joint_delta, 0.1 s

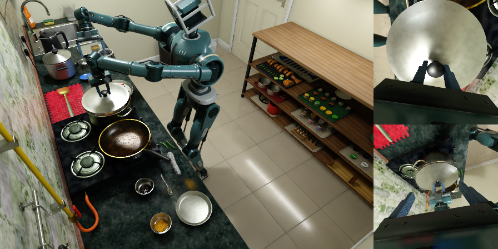R joints 101 40 -67 67 -67 98 134, 548 -191 1275, 7 55 -83, -99 11 -1, 110. L joints 105 -4 -100 41 -72 94 135, 573 -9 1135, -1 0 -100, 100 1 -1, 39. Torso joints 466. Base. Camera 705 1129 1992, -34 -60 -72, -87 49 0

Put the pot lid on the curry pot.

R500500500501500500501500 L500508499511499499503490 B500500500
